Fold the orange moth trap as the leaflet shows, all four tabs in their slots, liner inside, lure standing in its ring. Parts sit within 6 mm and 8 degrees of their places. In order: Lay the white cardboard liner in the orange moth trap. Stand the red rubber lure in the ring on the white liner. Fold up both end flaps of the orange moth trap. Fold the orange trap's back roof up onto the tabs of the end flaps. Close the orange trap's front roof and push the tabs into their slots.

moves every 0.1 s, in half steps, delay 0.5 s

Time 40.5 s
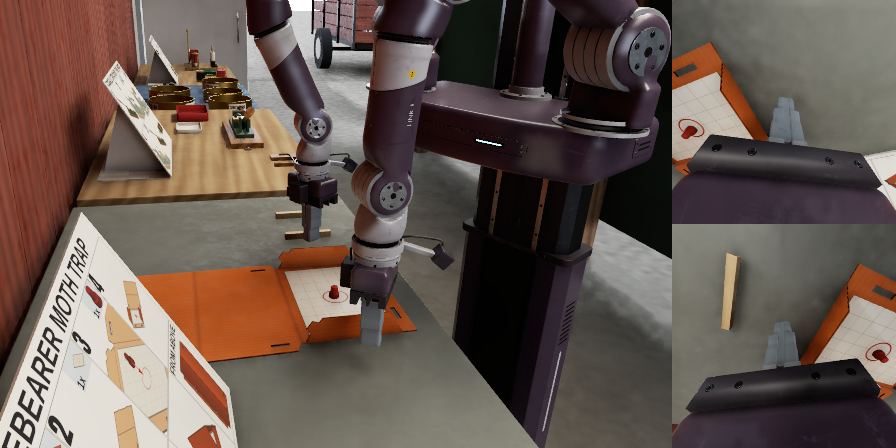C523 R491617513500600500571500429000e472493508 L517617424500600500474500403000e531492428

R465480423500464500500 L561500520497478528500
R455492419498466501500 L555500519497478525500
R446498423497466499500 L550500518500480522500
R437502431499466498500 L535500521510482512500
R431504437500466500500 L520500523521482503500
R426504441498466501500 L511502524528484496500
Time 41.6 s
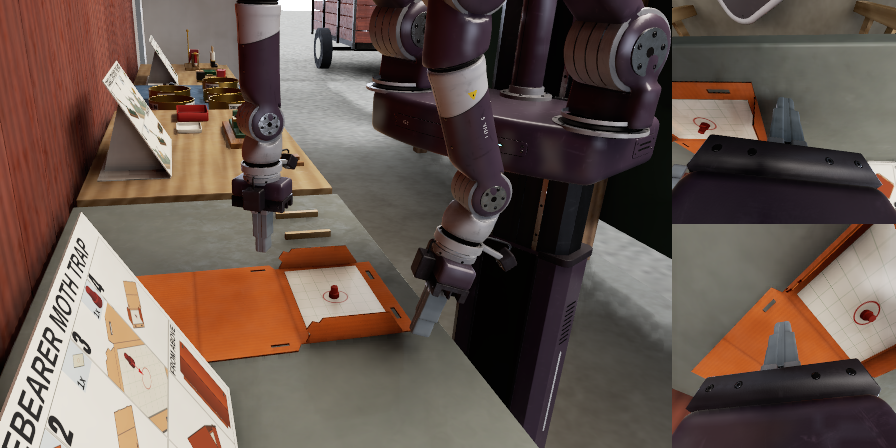C523 R468610482501600500596500473000e478484488 L536618433473596500508502400000e537495427

R422508445499470506500 L505500523533484496500
R422510445497472509500 L505498523532486494500
R421514444496476517500 L501498528531488497500
R419516445497482521500 L495500537531488499500
R419518445495484525500 L484502553530492502500
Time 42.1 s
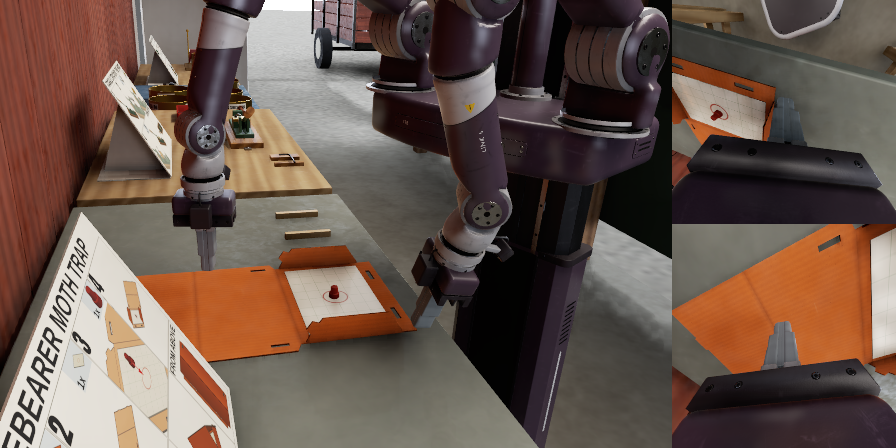C523 R447612467500600501600500506000e473491483 L537618439477594524524529407000e537496418

R419520445493486526500 L472504568529496508500e461546513
R423520450495488525500 L463506576526498512500
R433516455496488524500 L462506574524500511500
R456508469496492519500 L474504552515500509500
R479504485 L490502525509500506500
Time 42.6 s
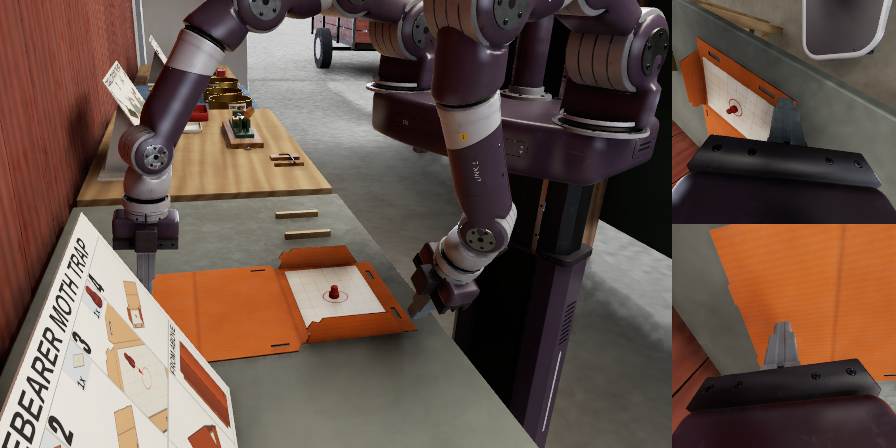C523 R424616451489599499595511528000e469505478 L536618448475585547536553424000e537502409

L498500508
R501498497
R502498499499498503500
hold
hold
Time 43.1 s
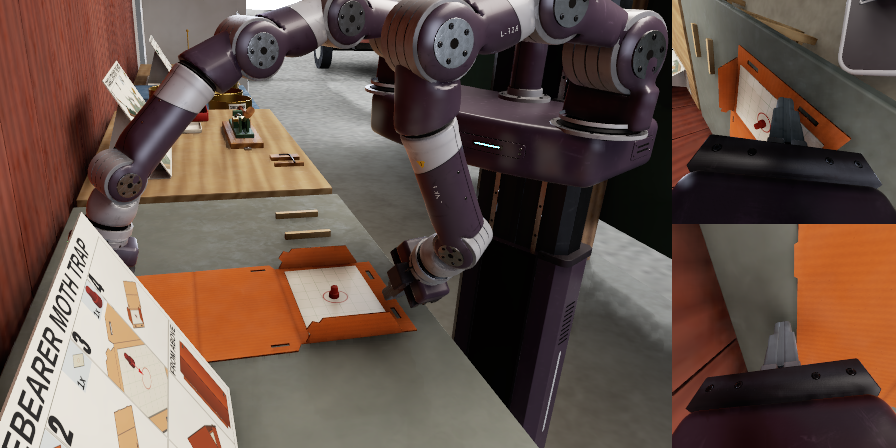C523 R407621440472596493588529537000e469522476 L528620464469572562533570436000e528512418

hold
hold
hold
R504496500
hold
hold
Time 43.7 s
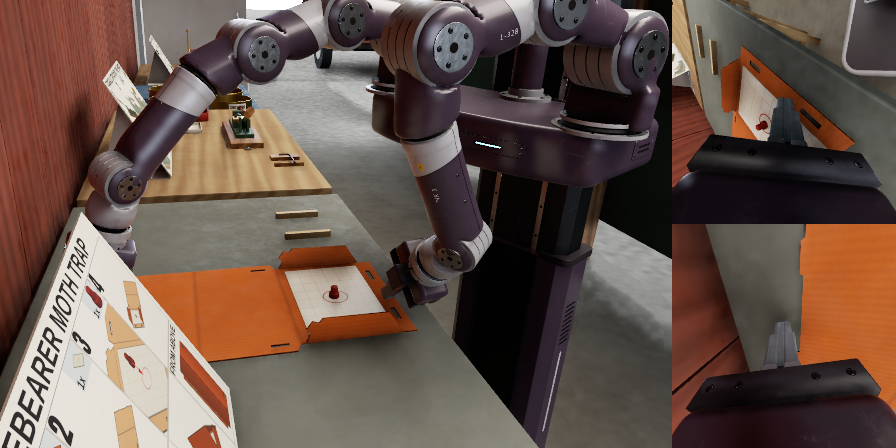C523 R407621439470595493587531538000e469523476 L527620465469571563532571437000e527514418

hold
R503504505 L500504500
R504512507 L498510501500502500500
R503514505 L498512501
R501510502 L501512502
R503508501 L503512501
R503508501 L504510500
R503510501 L504508500
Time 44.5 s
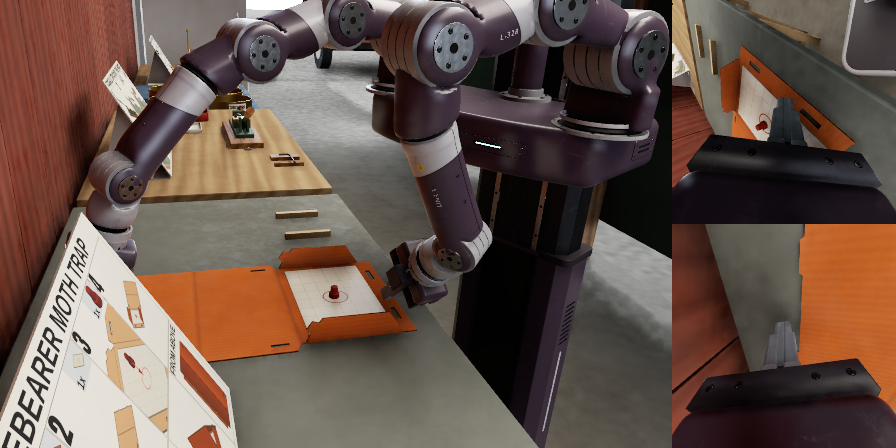C523 R407621440470595493587531538000e469523476 L527621465469571563532571437000e527514418

hold
hold
R506506501
R507502503 L503510501
R509502503
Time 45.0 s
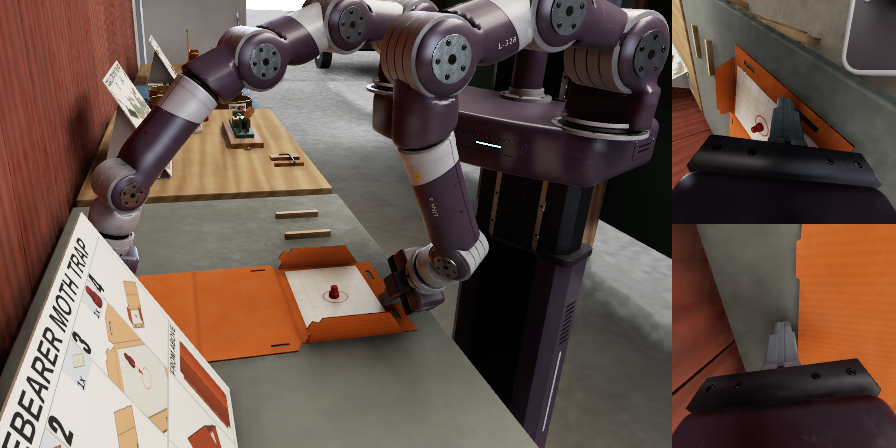C523 R407624440470595492587531537000e469526476 L526623465469570564531571437000e527517418

R514502503
R517502504 L504512500
R517502504
R514502503 L503514501
R514502503
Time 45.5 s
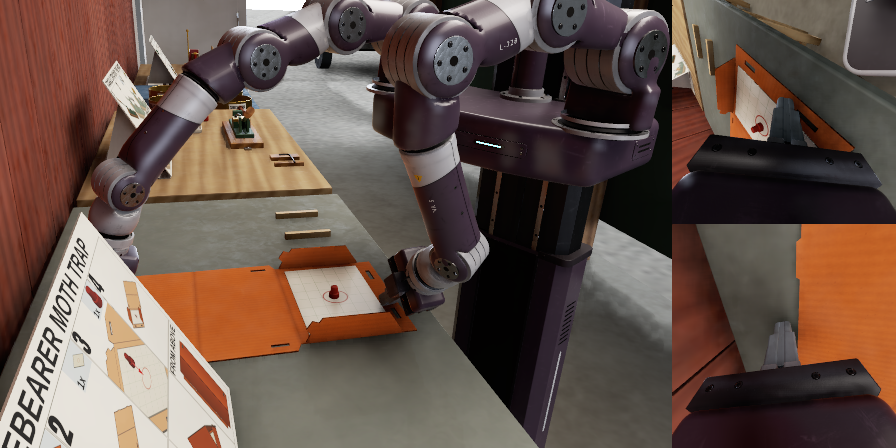C523 R407624440470595492587531537000e469526476 L526623465469570564531572437000e527517418

hold
R511502502501500497500
hold
hold
R514458503490496495500
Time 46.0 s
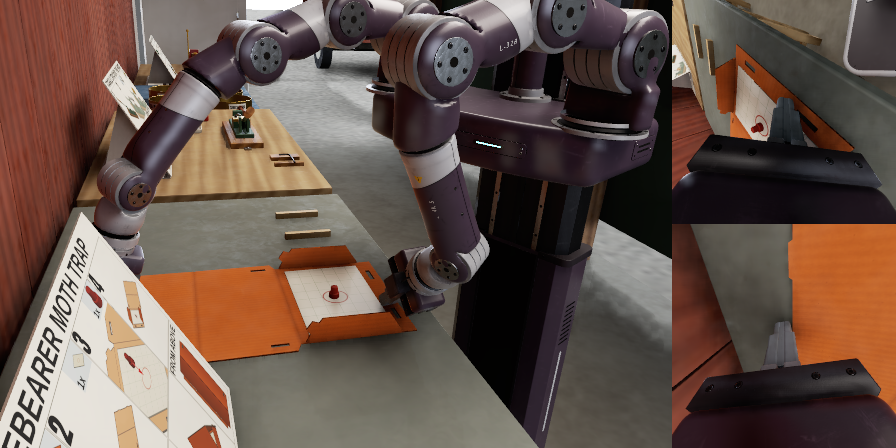C523 R409624441469595492587531537000e469524476 L526623465469569565531572438000e528517418

R518414503476492492500
R526398507472490490500
R533400510474492488500 L502514499
R541404512481508489500
R549408514488524489500
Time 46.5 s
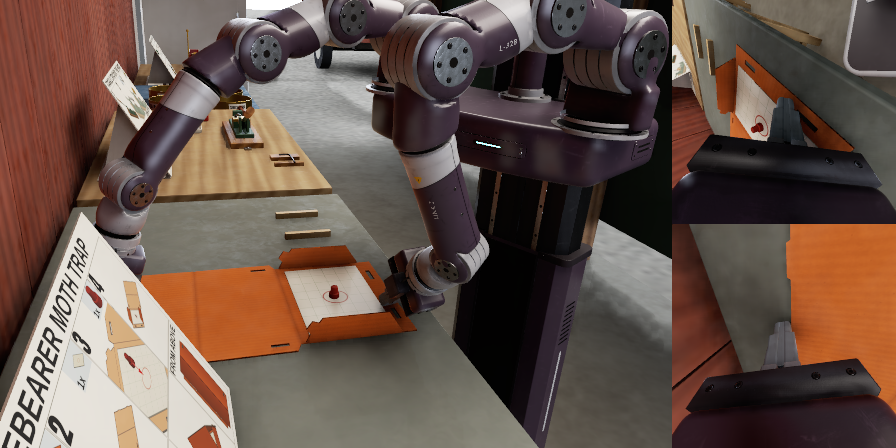C523 R409624441469595492587532537000e469523476 L526623465469569565531572438000e528517418

R557412515491530487500
R563416517495530484500
R570424517510522489500
R576432518525514491500
R581440519530508488500
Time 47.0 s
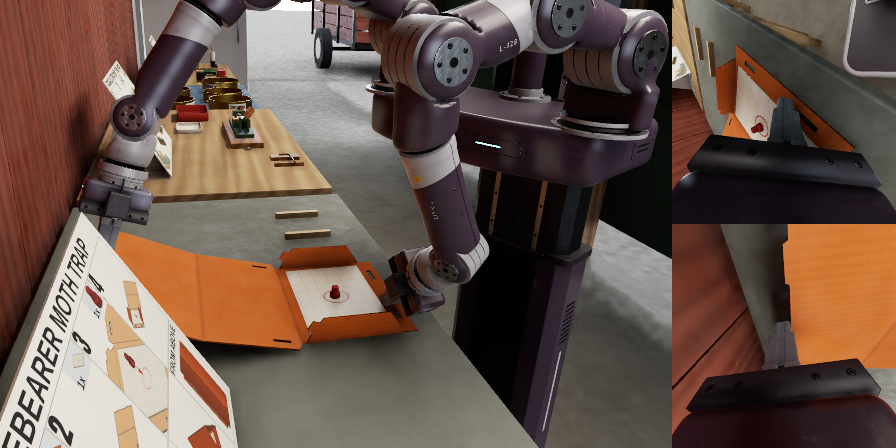C523 R414599442476592470589534531000e470495484 L527623465469569565531572438000e528517417

R584444520530506483500
R585448521525504477500
R585454521519502474500
R590460521513496472500
R595464522508488476500
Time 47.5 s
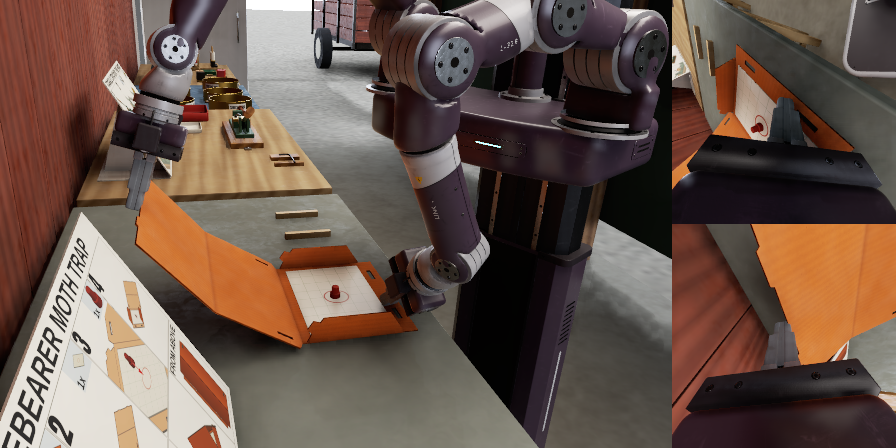C523 R429575447476594478596527511000e482470486 L527623465469570565531572438000e528517417

R601470523505482485500
R606474524503480493500
R607482526502488496500
R607490526
R603502527
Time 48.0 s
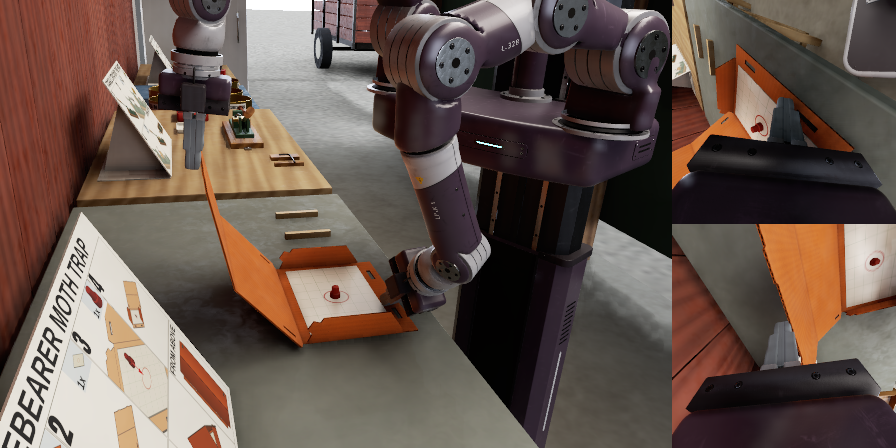C523 R451562452493600498599507513000e494458487 L527623465469569565531572438000e528518417

R594516525
R566538517
R533556507
R517568504
R514572503
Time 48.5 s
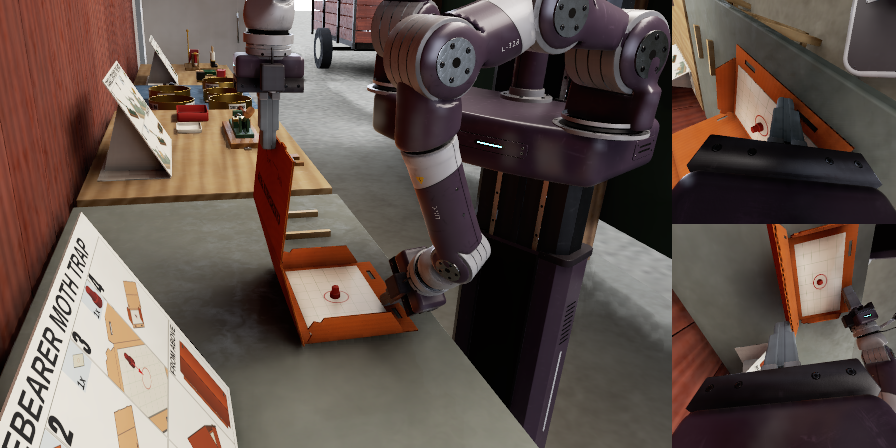C523 R479556459499600500597501525000e510447494 L527623465469569565531572438000e528518417

R522566505
R529560508
R531552508
R529546508
R526538507 L500514500
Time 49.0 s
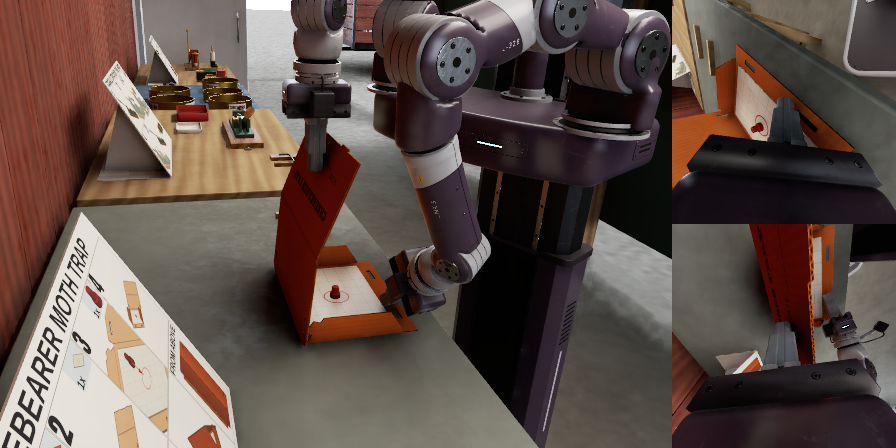C523 R494567463499600500597500525000e513450491 L527623465469569565531572438000e528518417

R525530505
R522522505
R517516504
R515512505
R512510504
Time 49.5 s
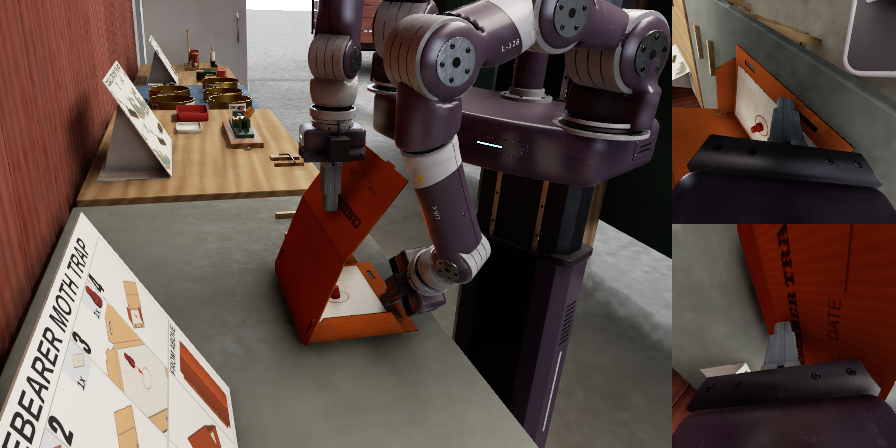C523 R501583465500600501597500525000e510459480 L527623465469569565531572438000e528517417

hold
R504502502
hold
hold
hold
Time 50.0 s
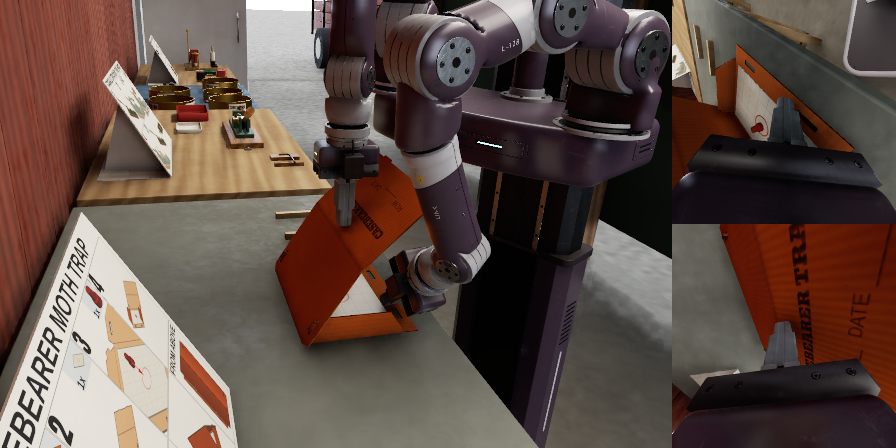C523 R506589466500600500597500525000e511463476 L527623465469569565531572438000e528517418

R501490502e501492502 L500504500e495498508
R501476502e502478503 L500490500e495484508
R500468500e500470500 L500476500e499474506
R501474502e498474497 L503474501e499474503
R503488501 L503488501
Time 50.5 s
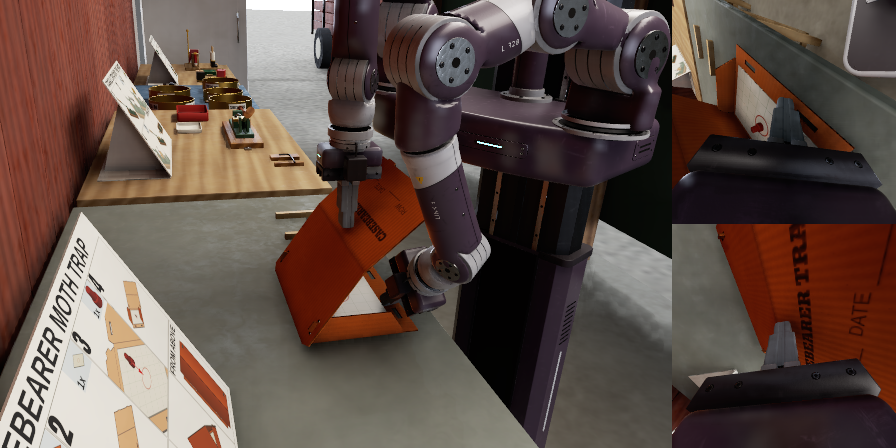C523 R507590466500600500597500525000e512464476 L527623465469569565531572438000e528517418

hold
hold
R501498502 L501498502
hold
R497502499 L504498495
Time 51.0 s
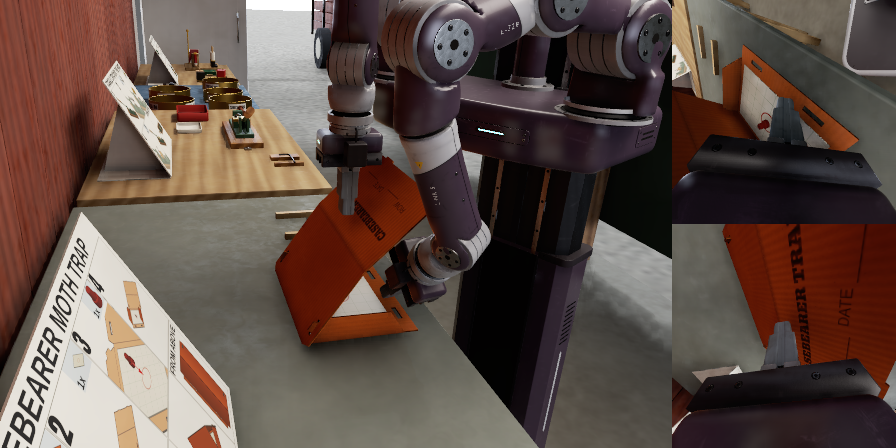C523 R507584466500600500597500525000e512458476 L527619465469571564532571437000e527513418

R470516483 L521498458497500499500
R443530467 L537496421
R435544466 L543492404496500498500
R439552472 L542488402493500497500
R446562482 L533476407488502496500
R453570490 L525464417485504495500
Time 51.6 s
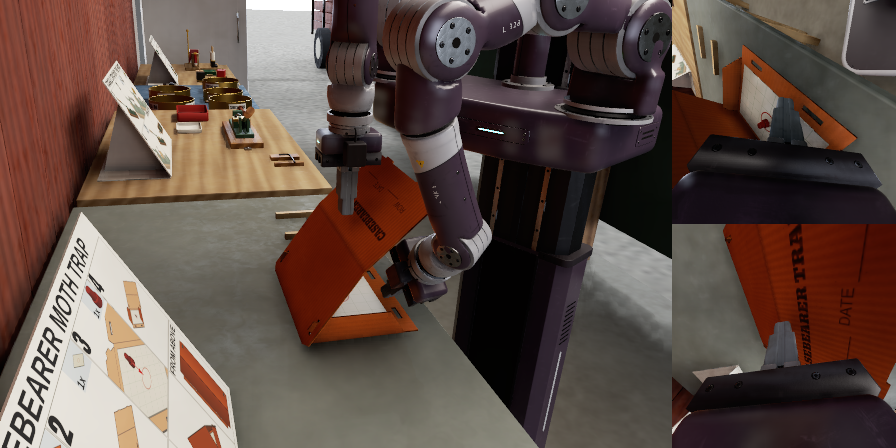C523 R506585466500600500597500525000e512458476 L528619463469571563532570436000e527512418

R455576493 L513458439484510498500
R458578494e466582496 L502456463483518504500e507464496
R464582492 L494454483482526509500
R473578496 L490452495481530512500
R488554500 L490452499481530512500
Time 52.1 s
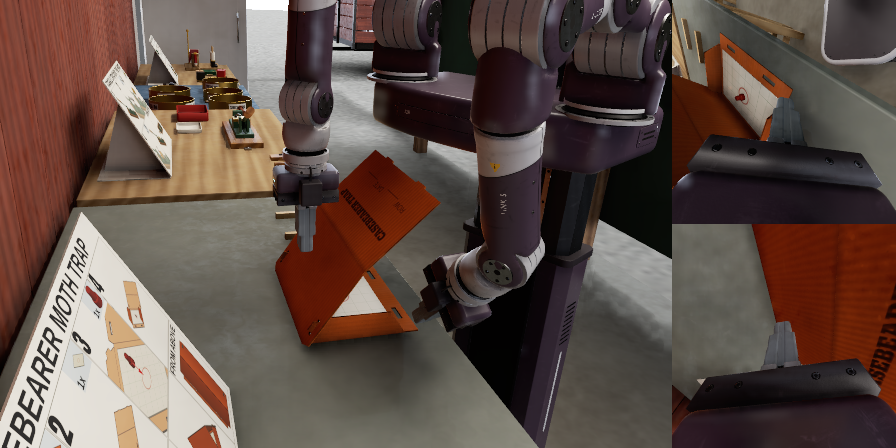C523 R489599458500600501597499525000e498472470 L537615437471576559533566432000e545505394

R502528503498500501500 L491452501483530514500
R509510503 L491452501485532514500
R509502503 L491454501485532514500
R509498503 L490454499483530514500
R509498503 L488454500483530514500
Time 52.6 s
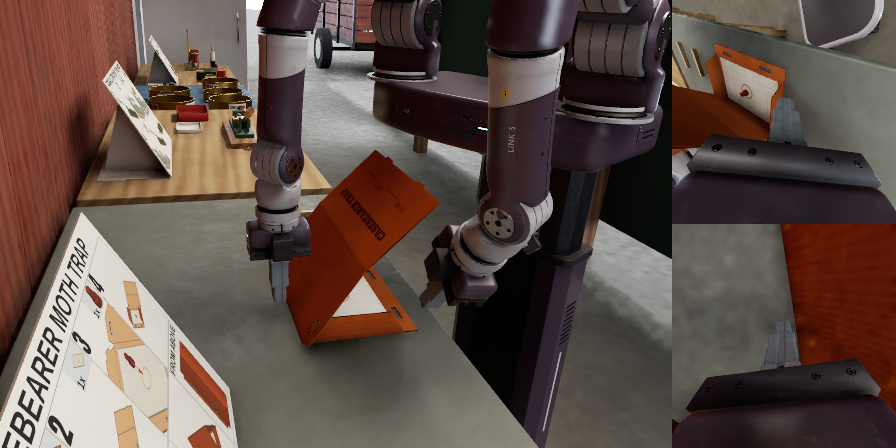C523 R480621456501600501597499525000e489494466 L537602429476583551513555417000e548487394

R509498503 L488454500485530514500
R509498503 L488454500485530514500
R508500502 L489454502484530513500
L488456508484528513500
R502498503 L483466525488522510500
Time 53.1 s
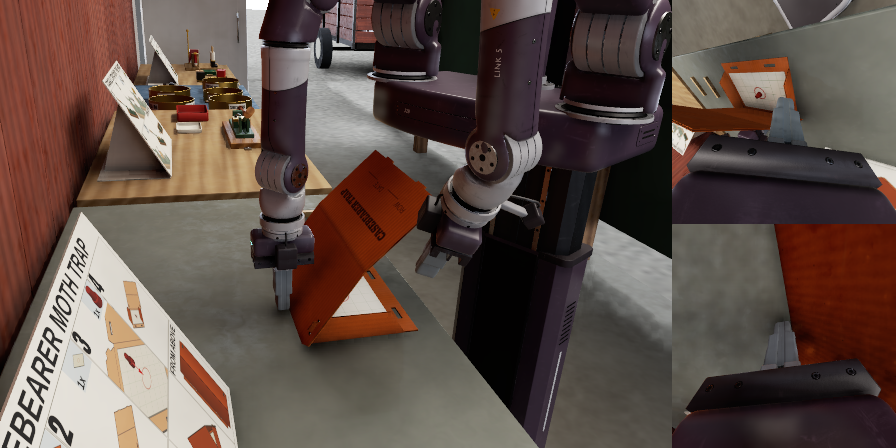C523 R482623456500600500597500525000e489497466 L534589429479588543481540410000e548471403

L479476549493516507500
L473486572496510505500
R501500502 L470492590
L471496602
L474500600
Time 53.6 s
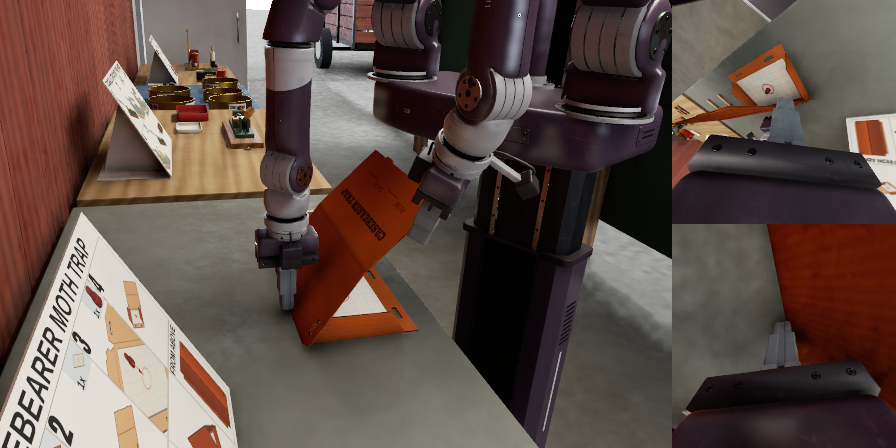C523 R483623456500600500597500525000e490497465 L530577430479591536453522415000e551457414

L483504585
L494510565
L512520537
L525526517
L529532508
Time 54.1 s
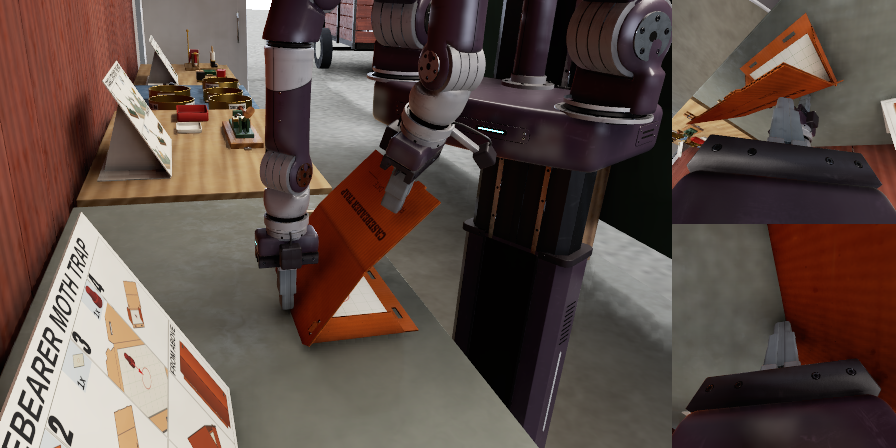C523 R483623457500600500597500525000e490497465 L522575452479592534447518417000e546453433

L525536505
L522538505
L519540504
L514542503
L508542502
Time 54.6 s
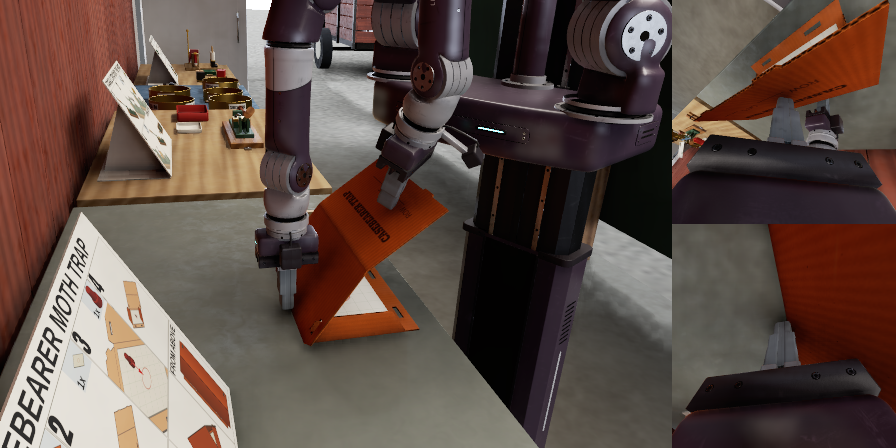C523 R483623457500600500597500525000e490497465 L524580464478591534447519417000e541457444

L506542501
L503542501
L497544499
L493544497
L489540498
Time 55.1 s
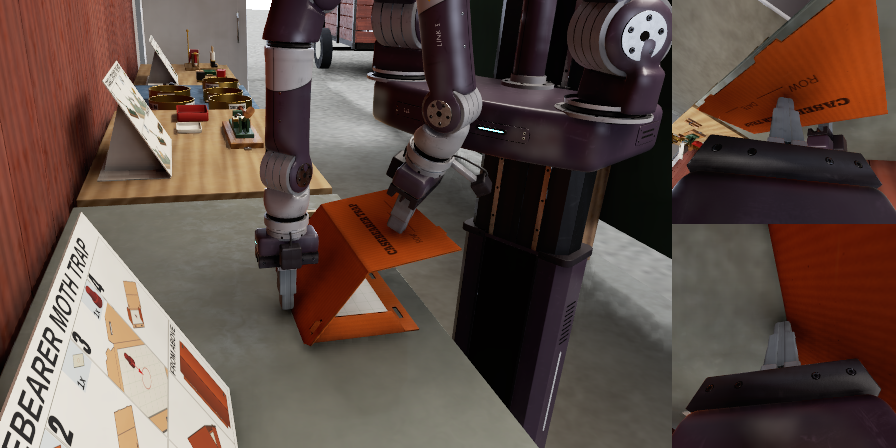C523 R483623457500600500597500525000e490497465 L528591465478591535447519417000e536468444

L486538497
L486528497
L489518498
L488512496
L486510497
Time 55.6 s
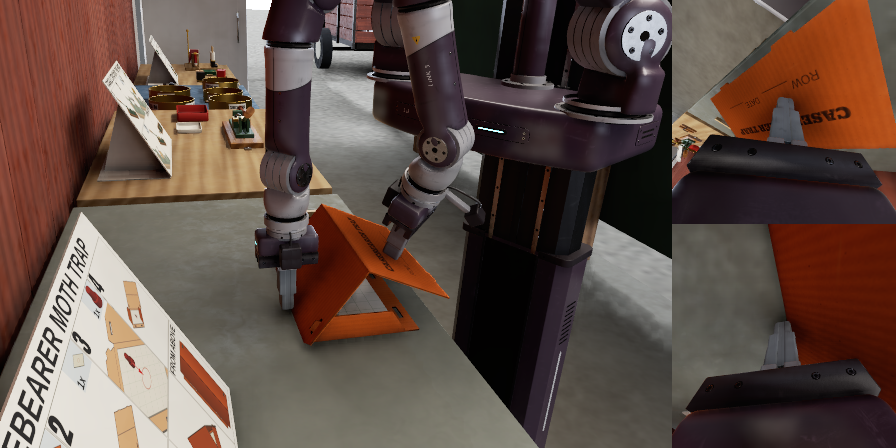C523 R483623457500600500597500525000e490497465 L527602465479591535447519417000e530480443

L486506497
L486504497
L484500498498500501500
L483498496
L483498496
